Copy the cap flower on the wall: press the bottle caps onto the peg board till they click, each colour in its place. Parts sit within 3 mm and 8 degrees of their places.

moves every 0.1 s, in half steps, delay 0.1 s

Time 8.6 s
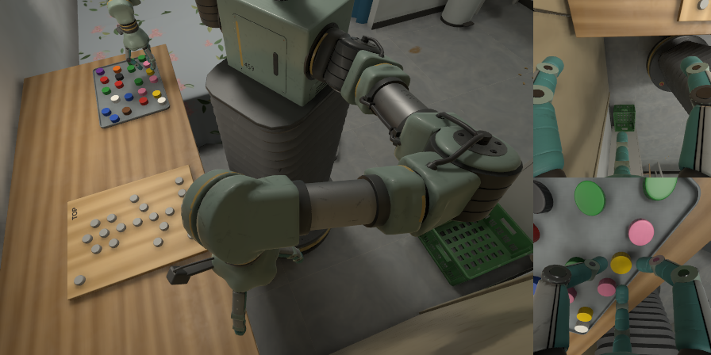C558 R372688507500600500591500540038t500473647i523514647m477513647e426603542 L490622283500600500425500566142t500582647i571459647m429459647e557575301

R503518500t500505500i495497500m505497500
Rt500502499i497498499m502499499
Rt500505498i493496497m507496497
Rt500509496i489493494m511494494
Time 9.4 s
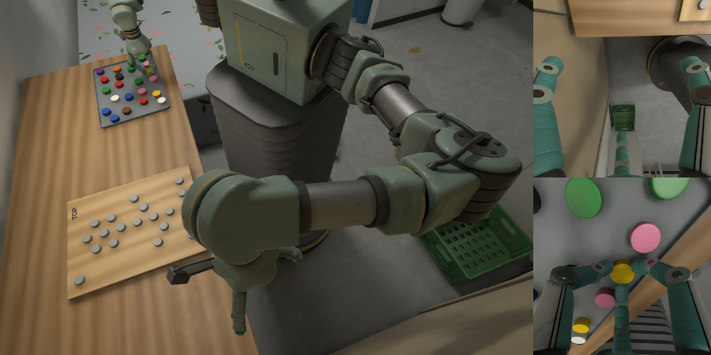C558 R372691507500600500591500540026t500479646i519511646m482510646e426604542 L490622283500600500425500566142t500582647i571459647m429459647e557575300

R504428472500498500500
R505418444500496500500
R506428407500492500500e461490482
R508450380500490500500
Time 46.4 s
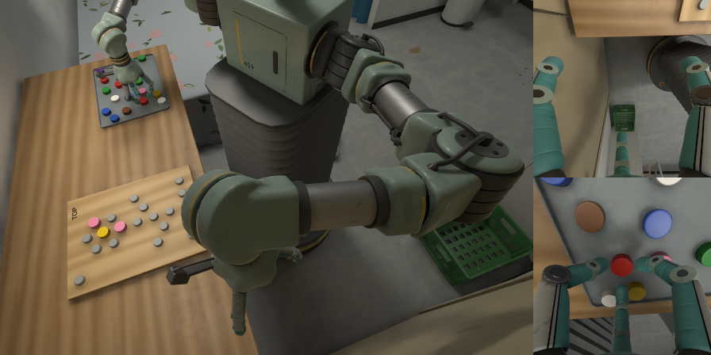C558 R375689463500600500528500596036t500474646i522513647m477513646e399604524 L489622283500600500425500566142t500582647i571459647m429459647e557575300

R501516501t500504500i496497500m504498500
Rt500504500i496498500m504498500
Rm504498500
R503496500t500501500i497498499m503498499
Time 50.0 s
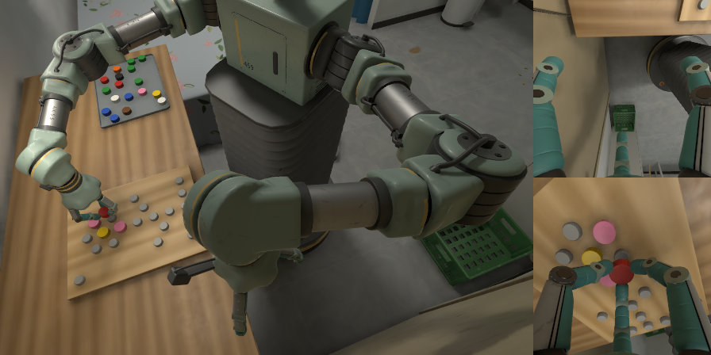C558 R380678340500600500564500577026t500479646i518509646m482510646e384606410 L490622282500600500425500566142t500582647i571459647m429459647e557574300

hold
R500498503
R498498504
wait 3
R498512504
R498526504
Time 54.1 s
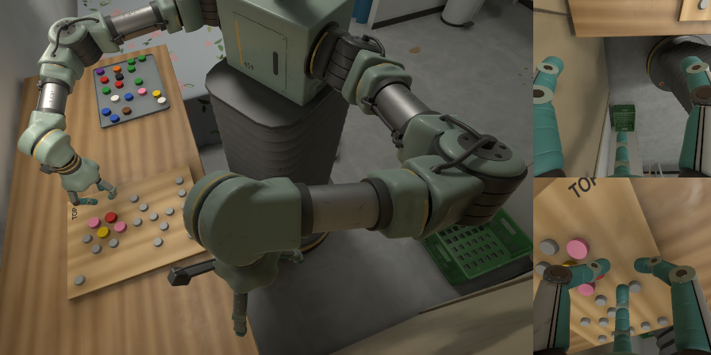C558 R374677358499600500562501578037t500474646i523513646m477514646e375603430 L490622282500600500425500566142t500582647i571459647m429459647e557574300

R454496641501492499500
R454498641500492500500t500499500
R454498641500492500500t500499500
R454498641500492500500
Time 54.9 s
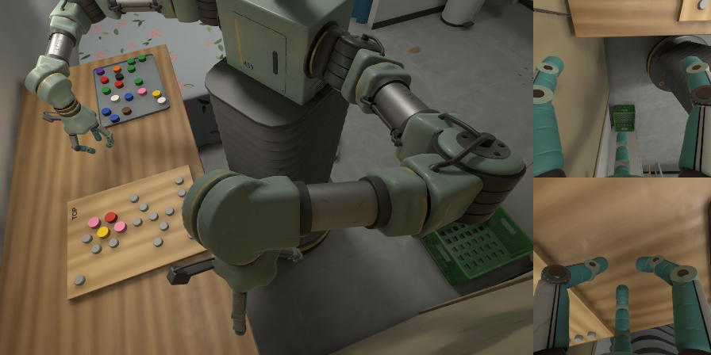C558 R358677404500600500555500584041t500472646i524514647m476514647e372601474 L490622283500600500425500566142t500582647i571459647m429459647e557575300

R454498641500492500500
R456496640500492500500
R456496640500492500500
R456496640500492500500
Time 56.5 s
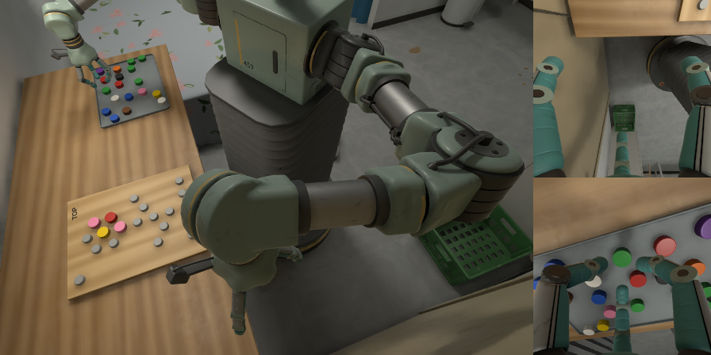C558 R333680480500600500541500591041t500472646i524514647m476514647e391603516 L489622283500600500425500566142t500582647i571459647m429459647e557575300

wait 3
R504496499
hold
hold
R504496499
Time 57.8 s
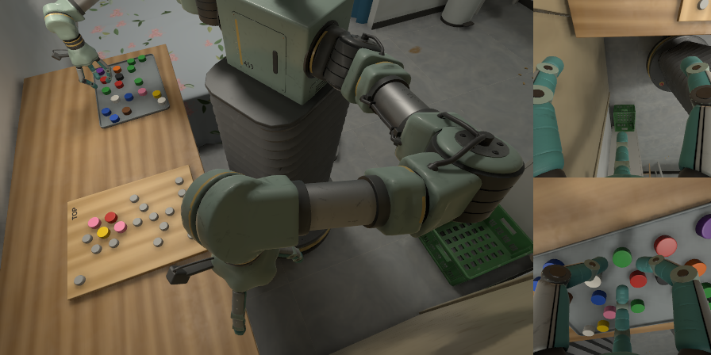C558 R333683479500600500541500591041t500472646i524514647m476514647e391603516 L490622283500600500425500566142t500582647i571459647m429459647e557575300

R501550501t500504500i496498500m504497500
R501540501
R503528500t500504500i496497500m505497500
R503514500t500504500i496497500m505497500
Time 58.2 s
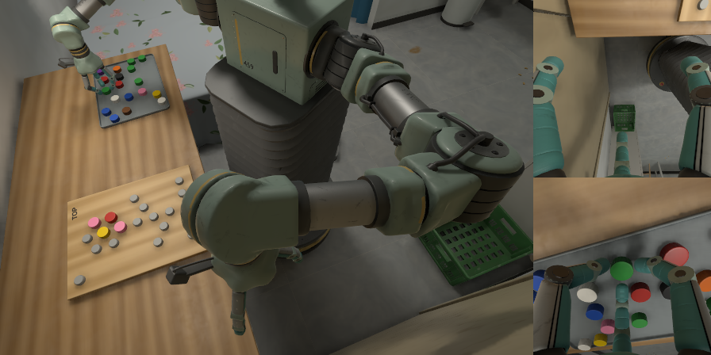C558 R333690480500600500541500591033t500475646i521512647m479512647e389604513 L489622283500600500425500566142t500582647i571459647m429459647e557575300

R503506500t500504500i496497500
Rt500504500
R503496500t500503499i495497498m505497498
Rt500506497i490495495m511494495
R503490500t500510495i486492492m515492492
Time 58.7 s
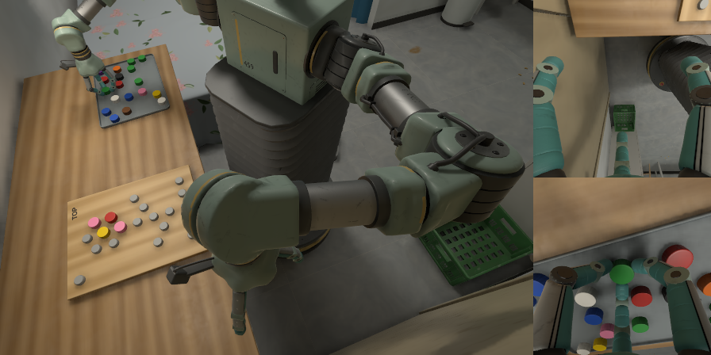C558 R333691480500600500541500591028t500478647i519511647m481511647e389604513 L490622283500600500425500566142t500582647i571459647m429459647e557575300

R501474499i487493493
R504452493m513492493
R516430471t500509496
R532418443500502500500
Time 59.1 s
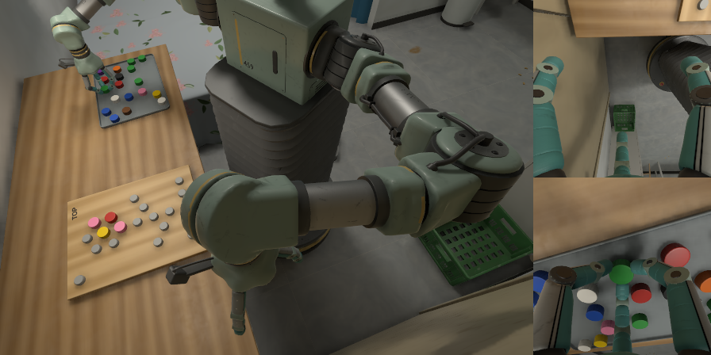C558 R333687479500600500541500591026t500478646i518510646m482510646e390604515 L489622283500600500425500566142t500582647i571459647m429459647e557575300

R545432411500504500500
R556452387500506500500
R562476373500506500500
R564488369500506500500
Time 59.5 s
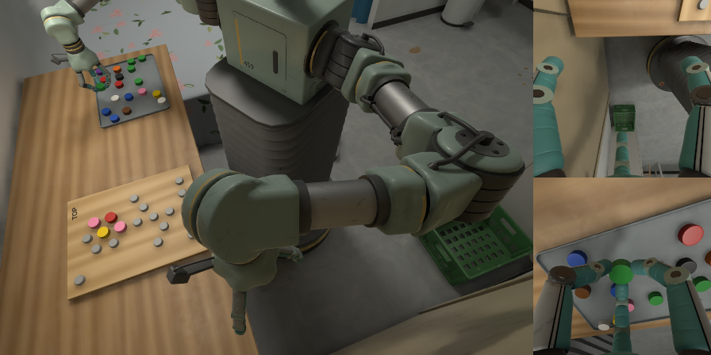C558 R340677465500600500543500591026t500478646i517510646m482510646e388603513 L490622283500600500425500566142t500582647i571459647m429459647e557575300

R565496368500506500500e457492434 Le497500500
R565496368500508500500i489494495
R565496368
R566496369499508499500
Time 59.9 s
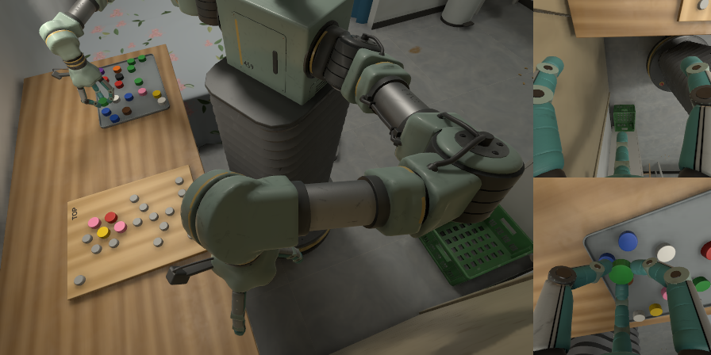C558 R350677443500600500546500589026t500478646i517510646m482510646e382602502 L489622283500600500425500566142t500582647i571459647m429459647e557574300

R566498369499506499500
R566498366499508499500
R566496366500506500500
R565498368500506500500
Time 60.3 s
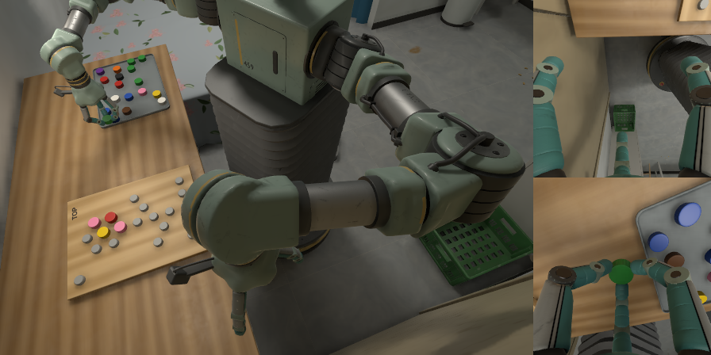C558 R360677421500600500549500587026t500478646i518510646m482510646e375601485 L490622283500600500425500566142t500582647i571459647m429459647e557574300

R565496368500506500500
R565498368500506500500e479500366
R566498369500508500500
R565496368
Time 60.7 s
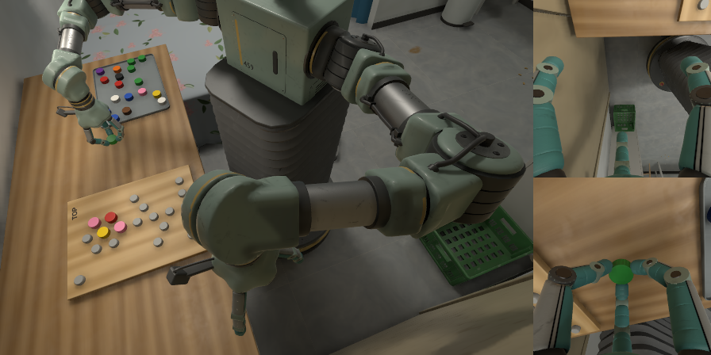C558 R371677399500600501552499585026t500478646i518510646m482510646e371602464 L490622283500600500425500566142t500582647i571459647m429459647e557574300

R566496369497506500500
R564496369497506500500
R564498369497508500500
R564498369500508500500
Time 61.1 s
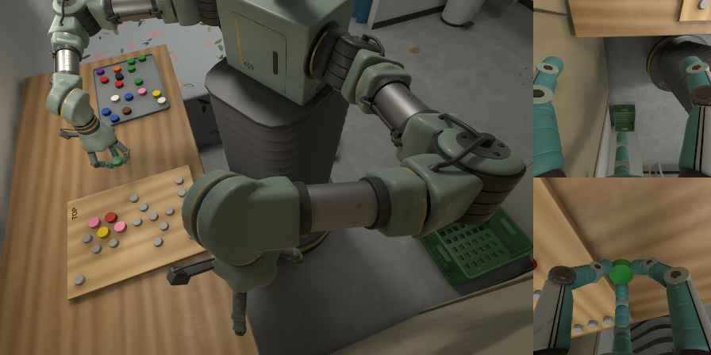C558 R381677377500600500555500583026t500478646i518510646m482510646e372603443 L490622282500600500425500566142t500582647i571459647m429459647e557574300

R566498369500506500500
R565498370500506500500
R563498372499506501500
R560500377499506501500
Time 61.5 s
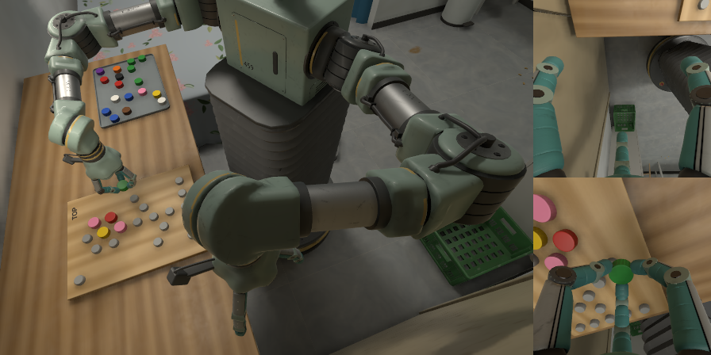C558 R391677355500600501559499581026t500478646i518510646m482510646e379604420 L490622282500600500425500566142t500582647i571459647m429459647e557574300

R551504397499506501500
R539508422
R524506455
hold
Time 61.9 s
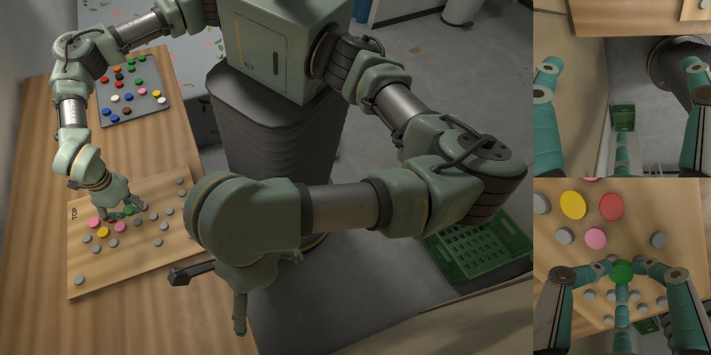C558 R399678338500600501561499579026t500478646i518510646m482510646e387606406 L490623282500600500425500566142t500582647i571459647m429459647e557574300

hold
R500498503497500500500t500510496i490493495m512491493
hold
hold
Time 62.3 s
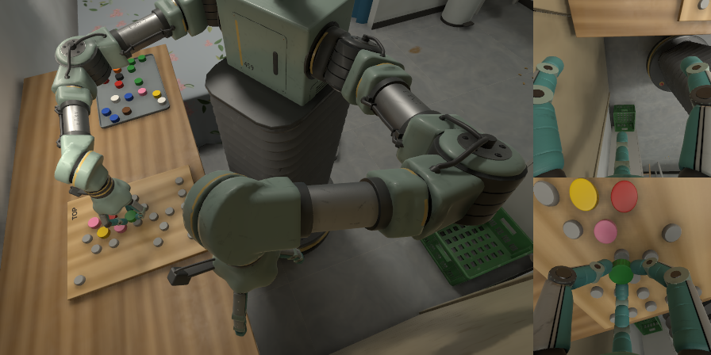C558 R400678337500600500561500579026t500478646i518510646m482510646e388606405 L490622282500600500425500566142t500582647i571459647m429459647e557574300

hold
hold
hold
R497498506
hold
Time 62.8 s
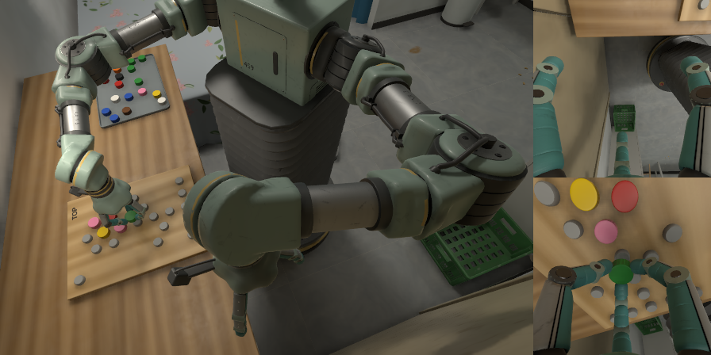C558 R400678337500600500561500579026t500478646i518509646m482509646e388606405 L490623282500600500425500566142t500582647i571459647m429459647e557574300

R497498506
hold
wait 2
R503512503
R503526503
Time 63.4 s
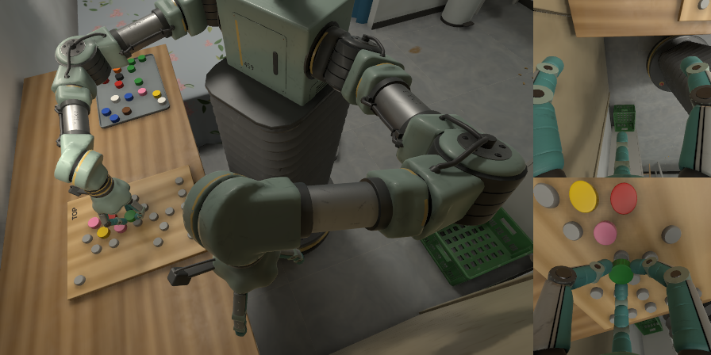C558 R400678337500600500561500579026t500478646i518509646m482509646e387606406 L490623282500600500425500566142t500582647i571459647m429459647e557574300

R503536503
R503536503
R501532504500500500500
R500526503i490495496m513493494
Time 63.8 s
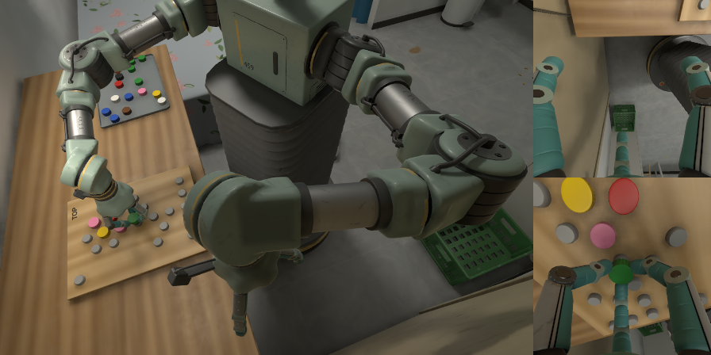C558 R400684337500600500561500579026t500478646i518509646m482509646e388610405 L490623282500600500425500566142t500582647i571459647m429459647e557574300

R500520503
R500512503
hold
hold
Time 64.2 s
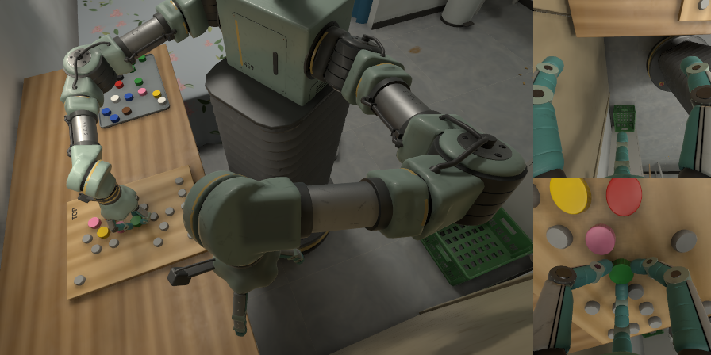C558 R400688337500600500561500579026t500478646i518510646m482510646e388612405 L490623282500600500425500566142t500582647i571459647m429459647e557574300

hold
R500504503t500520490i477487486m524486485
R500508503t500532480i464480470m537478468
R500514503t500537473i458477460m542475458
R501518504t500536474i459477461
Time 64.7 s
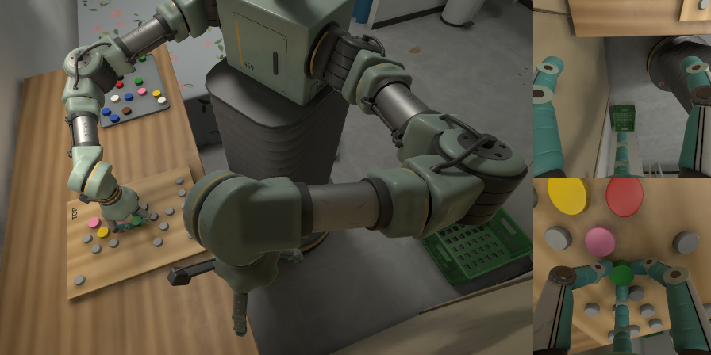C558 R400689337500600500561500579023t500480645i517509645m483510645e389613405 L490622282500600500425500566142t500582647i571459647m429459647e557574300

R501522504t500535475
R501528504t500534476
Ri459476462
R503526506t500534477i459476461m541476460
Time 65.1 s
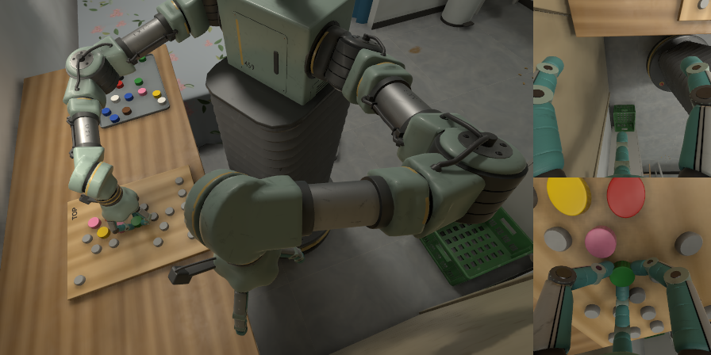C558 R400689336500600499561501579023t500481644i517510645m484510645e389614405 L490622283500600500425500566142t500582647i571459647m429459647e557574300

hold
hold
R501516507t500519490i475486484m525485484
R501508507t500499500i499500501m501500501
R501504507t500499500i501500500m499500500
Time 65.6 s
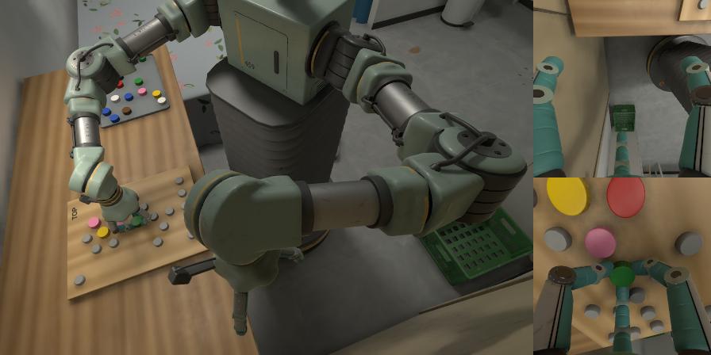C558 R400689337500600500561500579024t500479644i518510645m483510645e389613404 L490623282500600500425500566142t500582647i571459647m429459647e557575300

R503500506t500498500i502501500m498501500
R501496504t500497500i502501500m498501500
R501490504t500500499i499500500m500500501
R501470507t500499499i501501500m498501500
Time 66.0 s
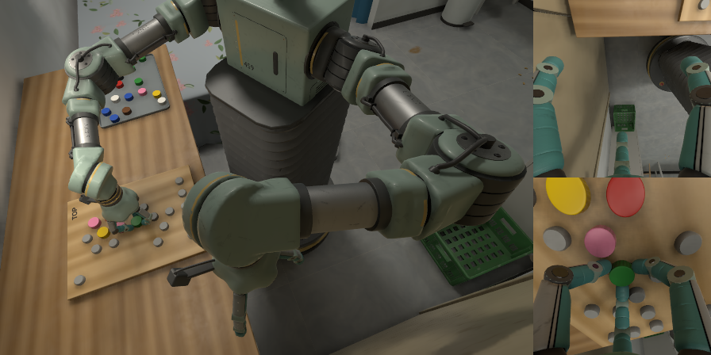C558 R400689337500600500561500579030t500476644i520511645m481511645e389613405 L490623282500600500425500566142t500582647i571459647m429459647e557574300

R500450514m499501500
R492434544500498500500
R481434579500496500500t500500501i502502501m497502501
R472448614500492500500t500498502i503502501m496502501
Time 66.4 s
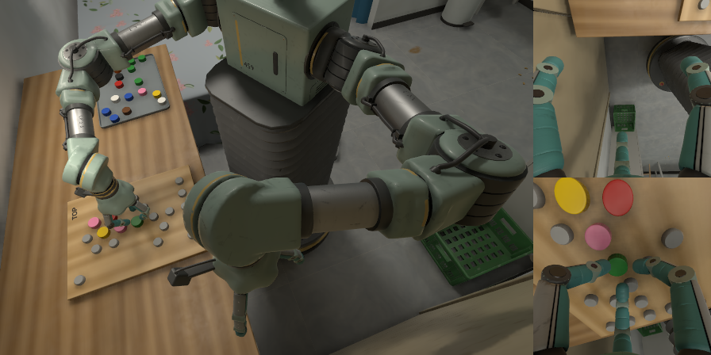C558 R399682340500600500561500579031t500476644i520512645m480512645e387609407 L490623282500600500425500566142t500582647i571459647m429459647e557574300

R466468633500490500500t500497502i503502501
R466484642500488500500t500497502i503501501m497501501
R467494646501488499500i502501501
R467496646501486499500t500498501
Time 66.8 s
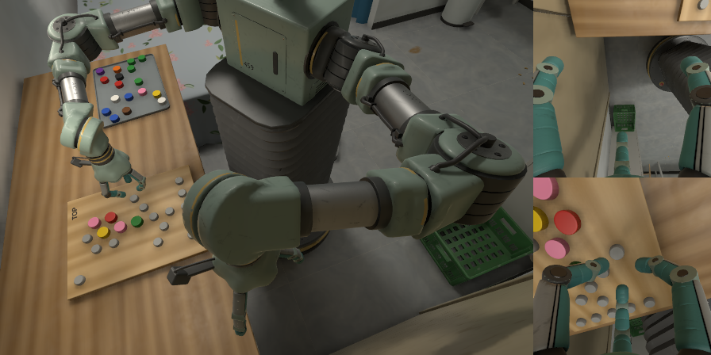C558 R393677364499600500556501583039t500473646i524514646m476514646e375603431 L490622283500600500425500566142t500582647i571459647m429459647e557574300

R466498647501486499500
R464498646501486499500
R467498646500488500500
R467498646500488500500
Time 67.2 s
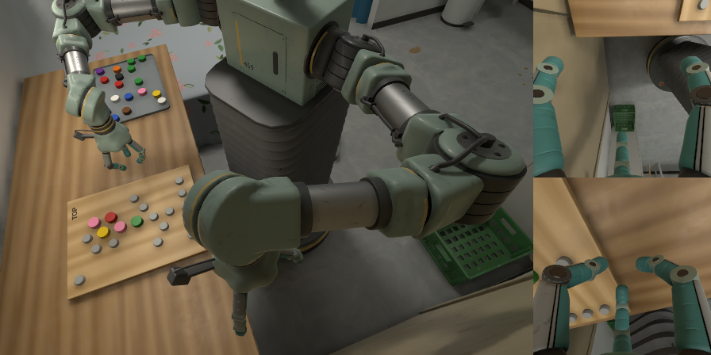C558 R388677387500600500549500587040t500472647i524514647m476514647e371602454 L490622282500600500425500566142t500582647i571459647m429459647e557574300

R467498646500486500500
R466498645501486499500
R466498645501486499500
R466498645501488499500
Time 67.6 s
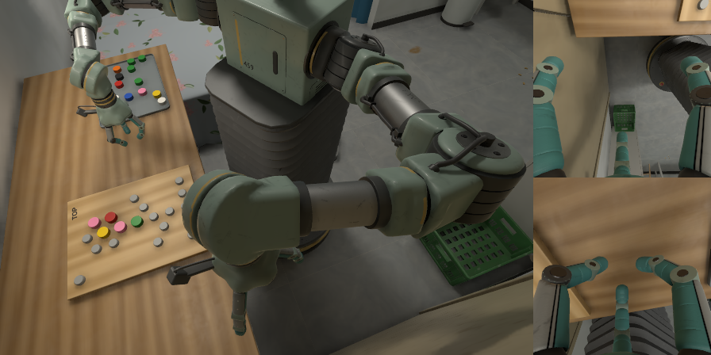C558 R382677411500600500542500591040t500472647i524514647m476514647e373602480 L490622283500600500425500566142t500582647i571459647m429459647e557574300

R467498646500488500500
R469498645501488501500
R469498645501486501500
R467496643501486501500
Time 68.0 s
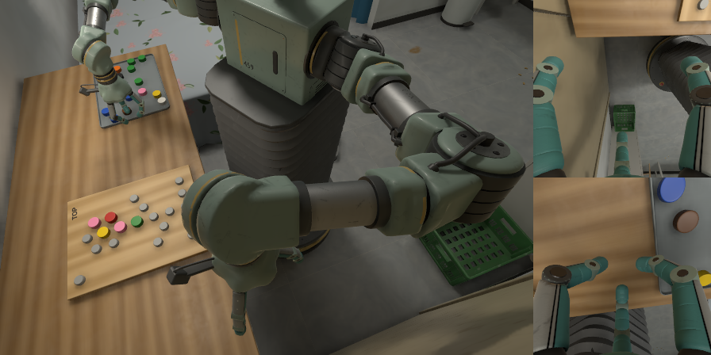C558 R376677435500600500536500593040t500472647i524514647m476514647e383602504 L490622283500600500425500566142t500582647i571459647m429459647e557574300

R466496645500486500500
R466496645500486500500
R469498645500486500500e588512593
R469498645503486500500e585514582
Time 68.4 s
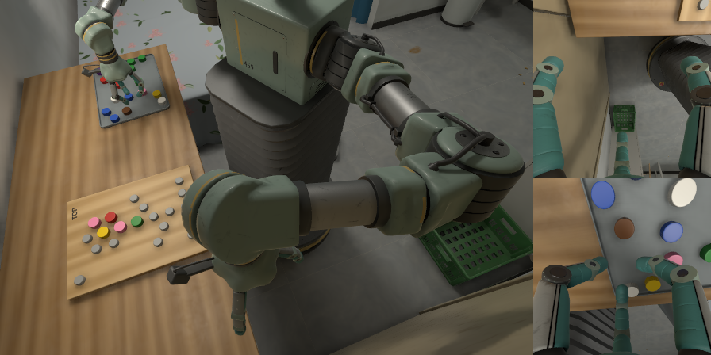C558 R371676455500600499529501596040t500472647i524514647m476514647e393604519 L490622283500600500425500566142t500582647i571459647m429459647e557574300

R467500643503488500500
R467502640501488501500
R470506635500488500500
R475514611500488500500
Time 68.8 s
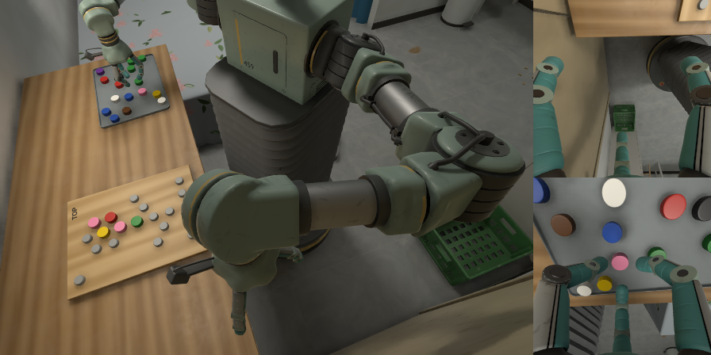C558 R365677482500600500522500598040t500472647i524514647m476514647e411605534 L490622283500600500425500566142t500582647i571459647m429459647e557574300

R482520583500490500500
R490518548
hold
hold
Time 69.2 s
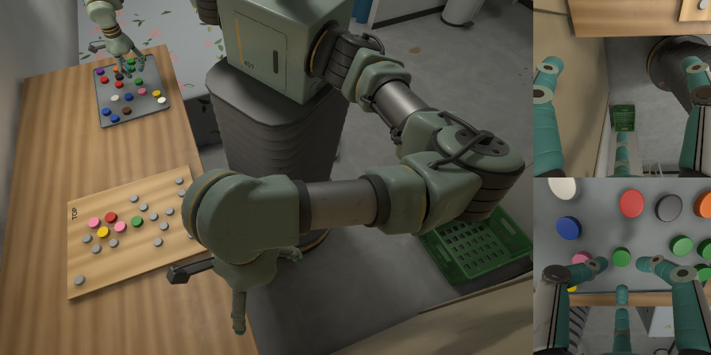C558 R362680492501600500517500598040t500472647i524514647m476514647e415604537 L489622283500600500425500566142t500582647i571459647m429459647e557574300

R503498500501500501500
hold
hold
hold
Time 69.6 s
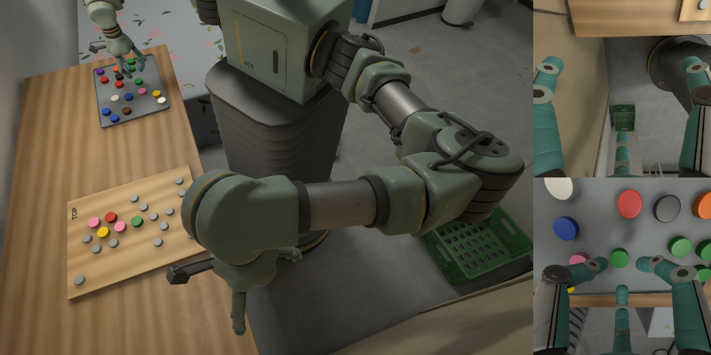C558 R362680492500600500517500598040t500472647i524514647m476514647e415604537 L490622283500600500425500566142t500582647i571459647m429459647e557574300

hold
hold
R503496497
hold
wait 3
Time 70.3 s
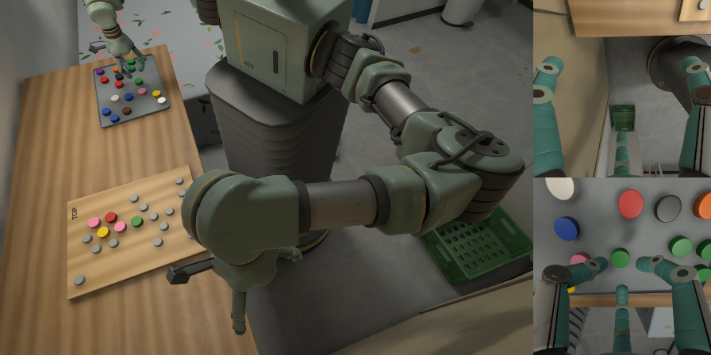C558 R362680492500600500517500598040t500472647i524514647m476514647e414604536 L490622283500600500425500566142t500582647i571459647m429459647e557574300

R506516497e499512499
R507536496
R507550496
R504550499t500505500i496498500m504498500
R503540500
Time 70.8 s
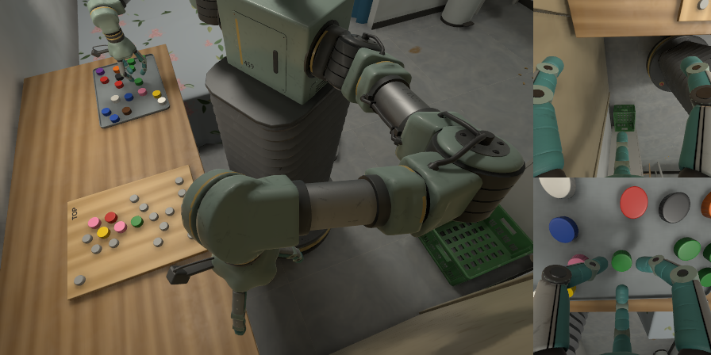C558 R363685491500600500517500598040t500472647i524514647m476514647e414606536 L490622283500600500425500566142t500582647i571459647m429459647e557574300

R501528501t500505500i496497500m505497500
R503516500t500505500i496497500m505497500
Rt500502499i498499499m502499499
R503500500t500506498i493496497m506496497
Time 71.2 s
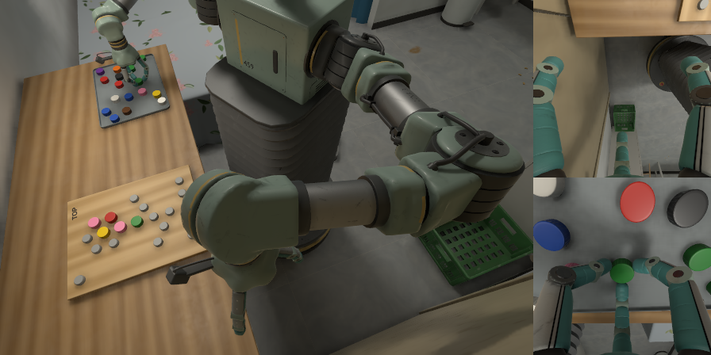C558 R363691491500600500518500598029t500478647i520511647m481511647e412607535 L489622283500600500425500566142t500582647i571459647m429459647e557574300

Rt500509496i488493494m511493494
R501496501t500511496i486492494m513492494
R501490501i487493494m513493494
R503472500t500510496i488493494
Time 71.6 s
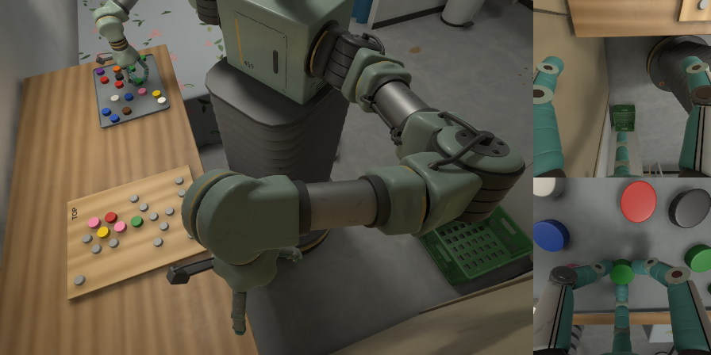C558 R363691491500600500517500598026t500479646i518511646m482510646e412607535 L490622283500600500425500566142t500582647i571459647m429459647e557574300

R506452495
R514430471500498500500e501492501
R526420440500494500500e489490494
R538432406500490500500e470496479
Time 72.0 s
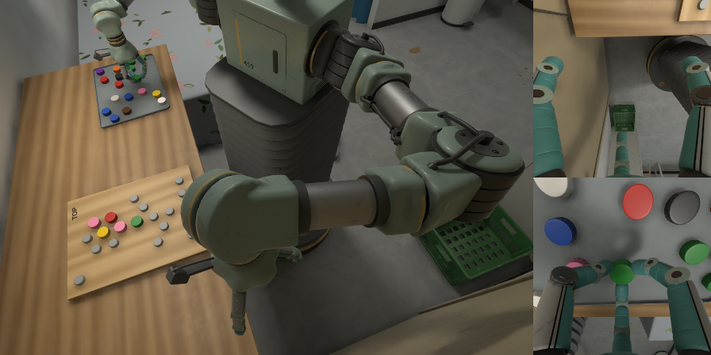C558 R364684489500600500517500599026t500479646i518511646m482510646e413606536 L490622283500600500425500566142t500582647i571459647m429459647e557574300

R549454383500488500500
R555476372500488500500
R558490366500486500500
R559496365500486500500
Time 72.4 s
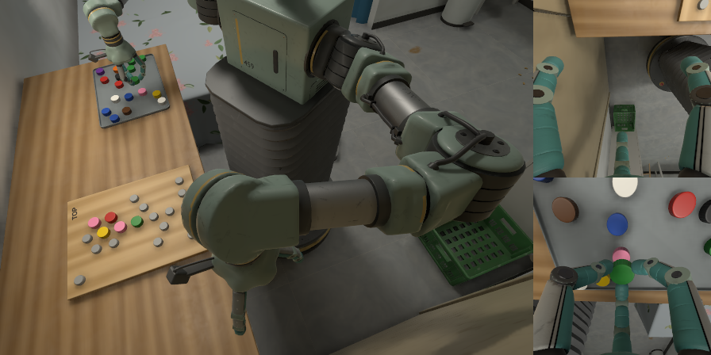C558 R371677470500600500511500599026t500479646i518511646m482510646e404604529 L490622283500600500425500566142t500582647i571459647m429459647e557574300

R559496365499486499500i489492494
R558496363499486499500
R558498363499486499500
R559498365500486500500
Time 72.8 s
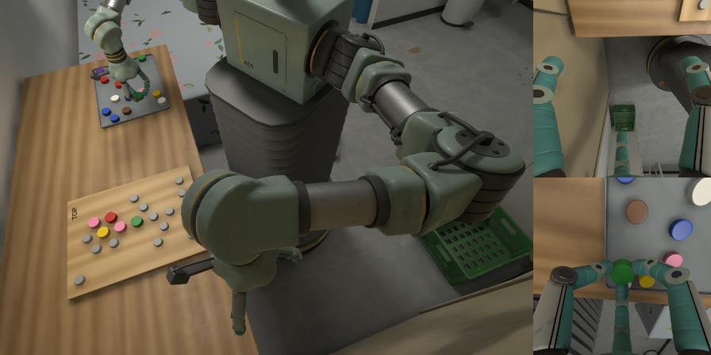C558 R380677448500600500503500600026t500479646i518511646m482510646e389603513 L490622283500600500425500566142t500582647i571459647m429459647e557574300

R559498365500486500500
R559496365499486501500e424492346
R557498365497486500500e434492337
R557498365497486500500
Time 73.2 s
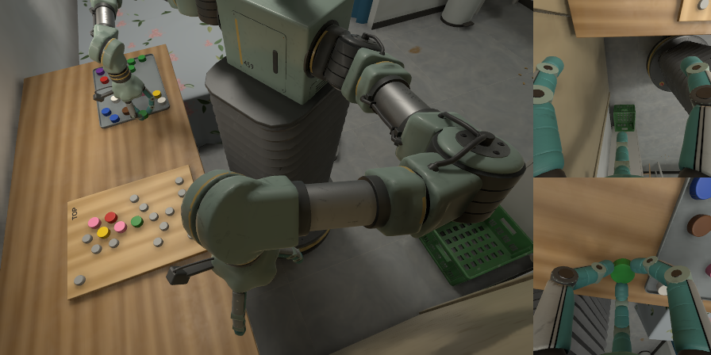C558 R390677426500600501495499600025t500480646i520508646m482510646e376602489 L490622283500600500425500566142t500582647i571459647m429459647e557574300

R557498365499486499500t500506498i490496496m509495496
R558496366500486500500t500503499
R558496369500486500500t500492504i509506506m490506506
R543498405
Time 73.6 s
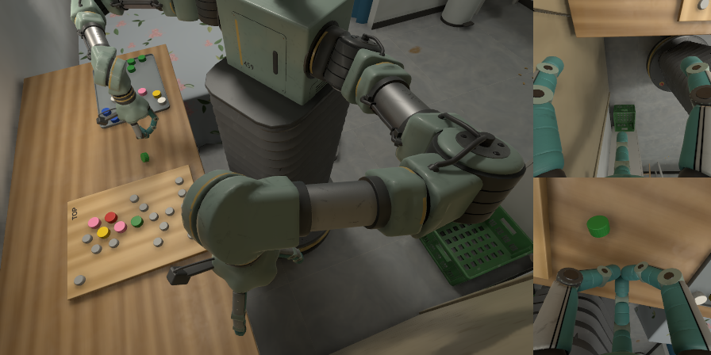C558 R398677403500600501487499599001t500489642i507503641m493503641e371602462 L490622282500600500425500566142t500582647i571459647m429459647e557574300

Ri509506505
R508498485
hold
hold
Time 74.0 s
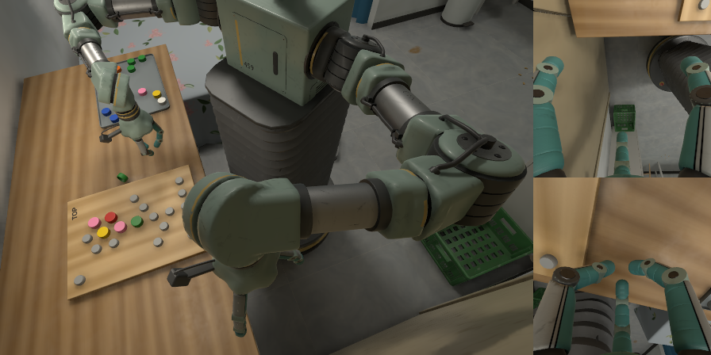C558 R403677393500600501484499599022t500481646i517509646m484509646e371602454 L490623282500600500425500566142t500582647i571459647m429459647e557574300

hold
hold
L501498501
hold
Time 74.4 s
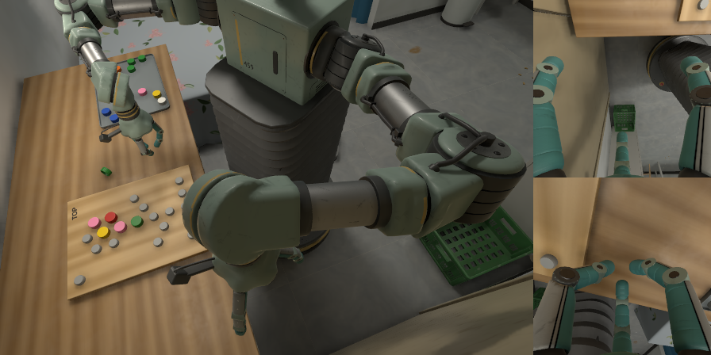C558 R402677394500600500483500599022t500481646i517509646m484510646e371602454 L490622283500600500425500566142t500582647i571459647m429459647e557574300

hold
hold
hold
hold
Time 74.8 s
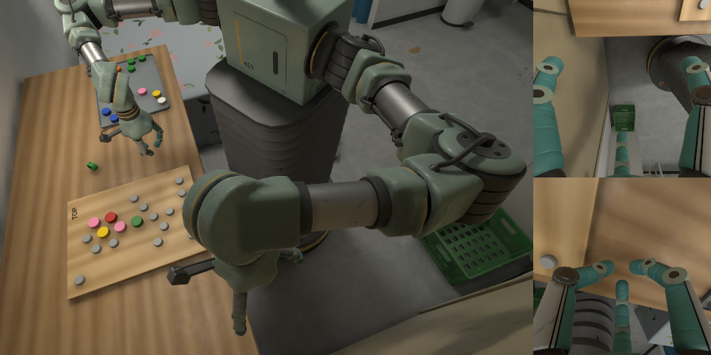C558 R402677394500600500483500599022t500481646i517509646m484510646e371602454 L490622283500600500425500566142t500582647i571459647m429459647e557574300

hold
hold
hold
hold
